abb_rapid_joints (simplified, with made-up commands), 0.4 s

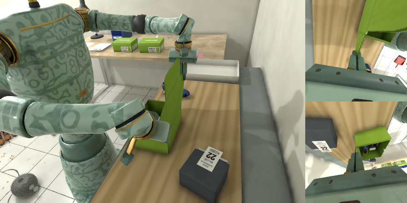R joints 86 38 -85 59 143 -85 -50, 606 -215 191, 2 59 -81, -100 4 0, 2. L joints 88 16 -74 57 116 -114 -12, 610 125 215, 0 -8 -100, -100 -3 0, 3. Torso joints 340. Base. Camera 765 -588 597, -33 76 -57, 94 34 -10
T_ROB_R: MoveAbsJ [85.8,38.1,-84.8,58.7,143.0,-85.4,-49.8], v10, fine, tool0;
T_ROB_R: g_MoveTo 2.2;
T_ROB_L: MoveAbsJ [87.5,15.7,-73.7,56.6,116.4,-114.5,-11.6], v10, fine, tool0;
T_ROB_L: g_MoveTo 2.6;
Set_torso [340.2];
Set_base [0.0,0.0,0.0];

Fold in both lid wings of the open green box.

T_ROB_R: MoveAbsJ [86.4,49.7,-88.8,83.4,125.9,-63.6,-27.7], v300, fine, tool0;
T_ROB_R: g_MoveTo 4.4;
T_ROB_L: MoveAbsJ [87.9,20.1,-77.3,67.6,116.7,-111.6,11.8], v150, fine, tool0;
T_ROB_L: g_MoveTo 4.6;
Set_base [0.0,0.1,0.0];
